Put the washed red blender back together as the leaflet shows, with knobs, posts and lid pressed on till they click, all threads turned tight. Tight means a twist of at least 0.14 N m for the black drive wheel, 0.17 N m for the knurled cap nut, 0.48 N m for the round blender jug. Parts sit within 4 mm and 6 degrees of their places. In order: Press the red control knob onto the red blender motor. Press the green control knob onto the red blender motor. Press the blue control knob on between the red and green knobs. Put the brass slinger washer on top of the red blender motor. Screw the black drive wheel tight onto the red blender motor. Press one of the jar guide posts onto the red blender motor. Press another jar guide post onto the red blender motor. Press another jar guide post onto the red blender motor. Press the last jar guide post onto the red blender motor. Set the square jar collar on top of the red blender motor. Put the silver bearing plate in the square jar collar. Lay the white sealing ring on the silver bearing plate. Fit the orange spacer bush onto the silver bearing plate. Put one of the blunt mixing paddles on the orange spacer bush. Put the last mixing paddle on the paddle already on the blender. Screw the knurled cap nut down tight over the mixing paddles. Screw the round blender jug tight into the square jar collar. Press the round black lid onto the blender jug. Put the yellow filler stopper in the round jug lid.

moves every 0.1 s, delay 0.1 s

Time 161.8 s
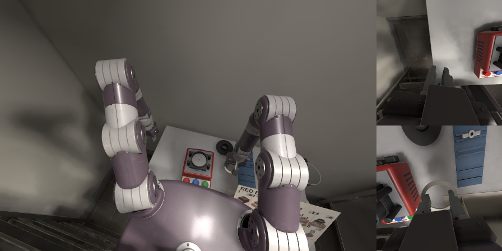C554 R558704326500600500598500483044e557577318 L448684357500600499587500451017e453561332

R448469511
R448470512500500500500
R447473510
R446480509
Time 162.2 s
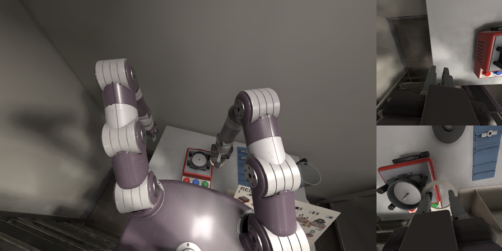C554 R535691330501600500598499483044e540567311 L449684357500600499587500451017e453561332

R449489509
R460505507
R473519504
R486522502
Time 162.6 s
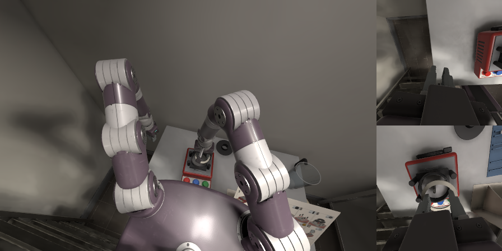C554 R518693334501600500598499483044e528571310 L449684357500600500587500451017e453561332

R495518500
R499510499
hold
hold
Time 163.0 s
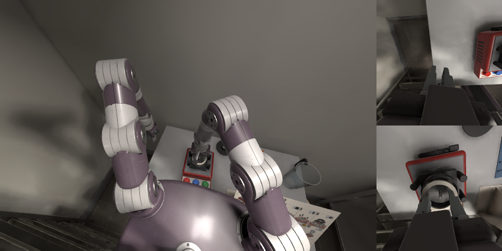C554 R516698334500600500598500483044e526575311 L449684357500600500587500451017e453561332

hold
R501499499
R501500499
R502502499
R502504499
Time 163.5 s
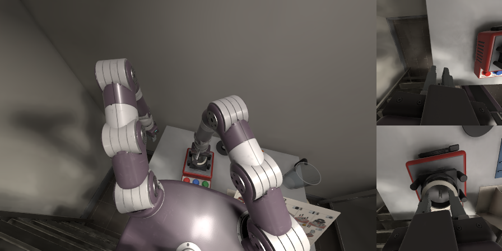C554 R517698334500600500598500483044e527576312 L449684357500600500587500451017e453561332

R502504499
R501504499
R501504499
R501505499
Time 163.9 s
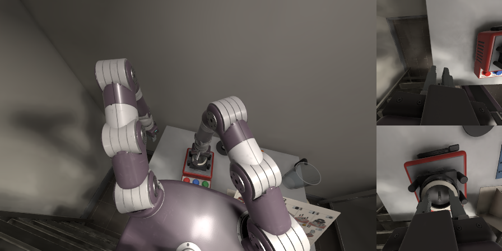C554 R517700334500600500598500483044e526578313 L449684357500600500587500451017e453561332

R501505499
R500505499
R500504498
R501504498
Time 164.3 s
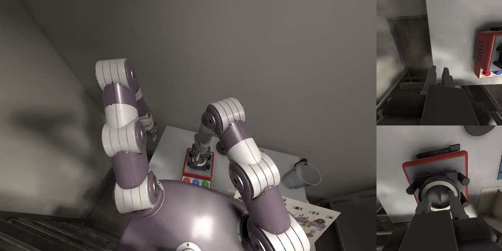C554 R517703334500600500598500483044e526580314 L449684357500600500587500451017e453561332

R501505499
R501505499
R501504499
R500504499
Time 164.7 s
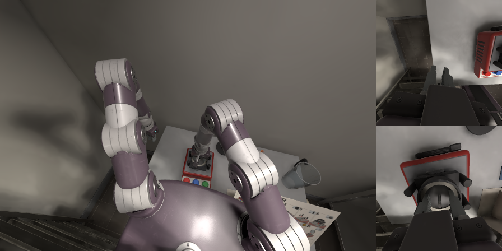C554 R517705334500600500598500483044e526582315 L449684357500600500587500451017e453561332

R500505499
R501499499
hold
hold
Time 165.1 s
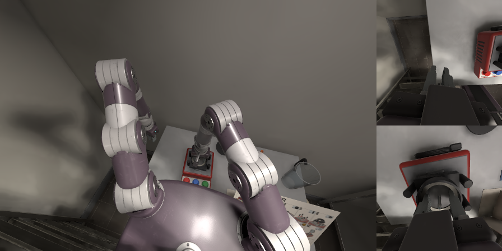C554 R517705334500600500598500483044e526582315 L449684357500600500587500451017e453561333

hold
hold
hold
R500499498500500500490
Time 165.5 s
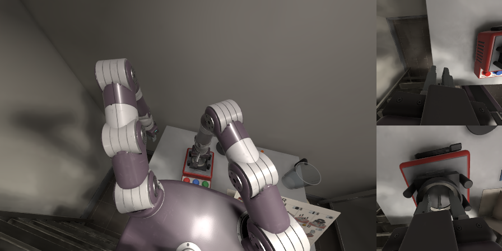C554 R517706334500600500598500483044e526582315 L449684357500600500587500451017e453561332

hold
hold
hold
R501496499
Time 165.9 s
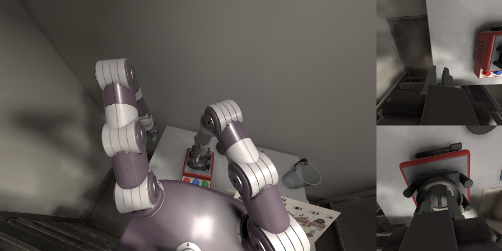C554 R517706334500600500598500483034e526582314 L449684357500600499587500451017e453561332

R501485499
R501473499
R500462499
R500458499
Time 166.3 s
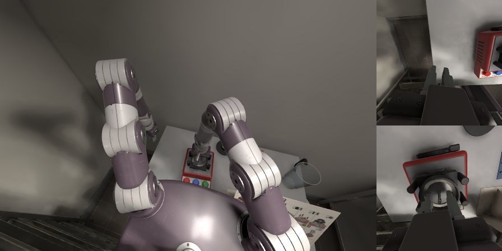C554 R517697334500600500598500483034e528573310 L449684357500600499587500451017e453561332

R501467499
R501480499
R501491499
R500497499499500500500
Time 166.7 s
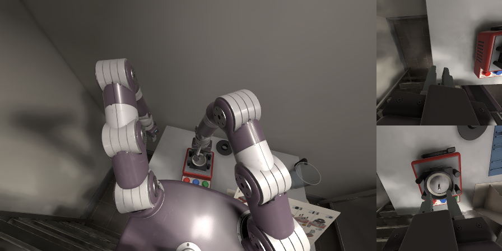C554 R517685334500600500598500483034e529566306 L449684357500600500587500451017e453561332

R500499499
hold
B502499500
B511495500
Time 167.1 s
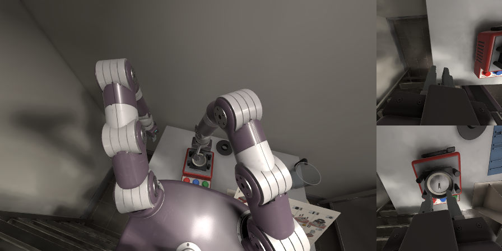C554 R517685334500600499598500483034e530566306 L449684357500600499587500451017e453561332

B525490500
B534487500
B534487500
B525490500
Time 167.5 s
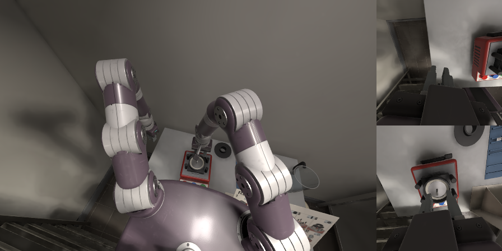C554 R517685335500600499598500483034e531566309 L449684358500600500587500451017e455561335

hold
hold
hold
hold
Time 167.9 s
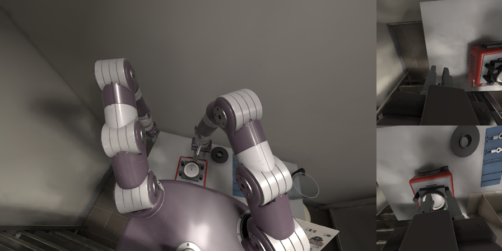C554 R516685333500600499599500483034e528565304 L448684355500600500587500451017e452561330

hold
hold
hold
hold
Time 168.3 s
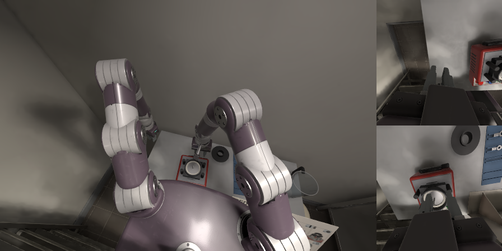C554 R517685334500600499598500483034e529566306 L449684357500600499587500451017e453561332

hold
hold
R511504500500501500506 L501499499
R524509504
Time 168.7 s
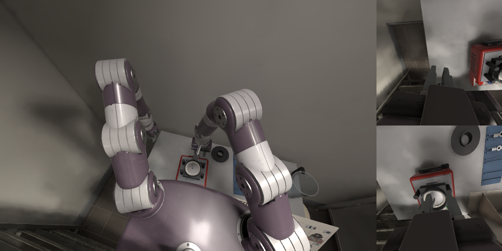C554 R517685334500600499598500483036e531566307 L449684357500600500587500451017e454561333

R538515506501501500500
R549519507
R554521506501502499500
R554522506502502499500
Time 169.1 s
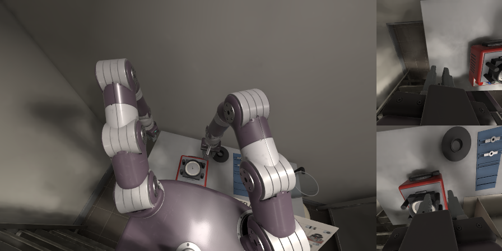C554 R534693337500600500598500481040e542571314 L449684357500600499587500451017e453561332

R555523506502502499500
R556522507
R556522507501502499500
R556522507502502499500
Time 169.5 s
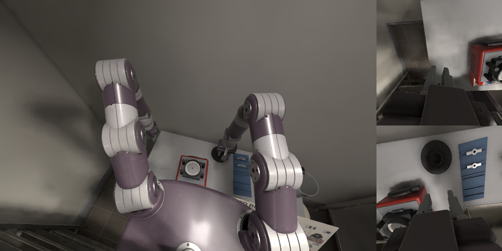C554 R558703341500600501598500478040e560580319 L449684357500600500587500451017e453561332

R555522507502502499500
R555522507502502499500
R556522508502502499500
R556522508501502499500
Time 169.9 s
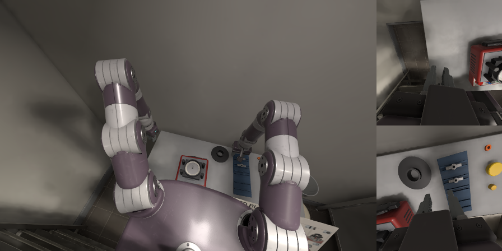C554 R581713345500600503597500475040e577591320 L448684357500600500587500451017e453561332

R555522507501502499500
R555522507502502498500
R555523507502502498500
R553524507501502499500
